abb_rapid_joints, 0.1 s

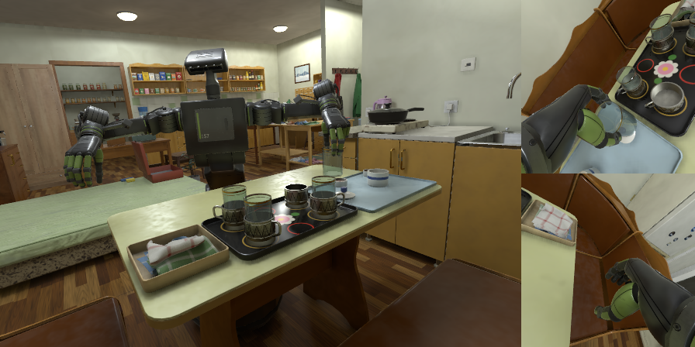R joints 70 69 -60 110 61 -66 37, 530 -323 155, 14 0 -99, 99 8 14, 60, tips 15 10 125, 21 84 125, 4 85 126, -12 84 122, -28 87 109. L joints 68 86 -54 114 76 -73 32, 443 416 174, -1 0 -100, -100 -8 1, 59, tips 15 -10 125, 24 -84 125, 7 -85 125, -10 -43 56, -22 -41 51. Torso joints 289. Base. Camera 1335 141 328, -97 4 -23, 5 100 -7
T_ROB_R: MoveAbsJ [70.0,69.2,-59.6,110.2,60.9,-66.2,36.6], vmax, fine, tool0;
T_ROB_R: g_MoveTo 59.7;
T_ROB_R: Set_thumb [14.9,9.7,124.6];
T_ROB_R: Set_index [21.3,84.0,125.4];
T_ROB_R: Set_middle [3.5,84.7,125.5];
T_ROB_R: Set_ring [-12.4,84.3,121.8];
T_ROB_R: Set_little [-27.8,87.0,109.1];
T_ROB_L: MoveAbsJ [68.3,86.4,-53.9,113.5,75.5,-72.6,32.3], vmax, fine, tool0;
T_ROB_L: g_MoveTo 59.4;
T_ROB_L: Set_thumb [15.2,-10.2,124.6];
T_ROB_L: Set_index [23.8,-84.0,125.3];
T_ROB_L: Set_middle [6.6,-85.1,125.3];
T_ROB_L: Set_ring [-10.5,-43.0,55.8];
T_ROB_L: Set_little [-21.9,-41.4,50.8];
Set_torso [289.5];
Set_base [0.0,0.0,0.0];

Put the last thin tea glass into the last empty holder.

T_ROB_R: MoveAbsJ [69.9,69.2,-59.6,110.2,60.9,-66.1,36.6], vmax, fine, tool0;
T_ROB_R: g_MoveTo 60.0;
T_ROB_R: Set_thumb [15.2,9.3,124.6];
T_ROB_R: Set_index [21.3,84.2,125.4];
T_ROB_R: Set_middle [3.6,84.9,125.6];
T_ROB_R: Set_ring [-12.3,83.9,121.8];
T_ROB_R: Set_little [-27.6,86.5,109.1];
T_ROB_L: MoveAbsJ [69.7,81.0,-54.2,116.1,73.1,-75.5,36.1], vmax, fine, tool0;
T_ROB_L: g_MoveTo 44.7;
T_ROB_L: Set_thumb [16.3,-34.2,121.5];
T_ROB_L: Set_index [22.6,-71.7,124.4];
T_ROB_L: Set_middle [6.5,-72.6,123.3];
T_ROB_L: Set_ring [-10.7,-43.3,55.5];
T_ROB_L: Set_little [-21.4,-41.3,50.7];
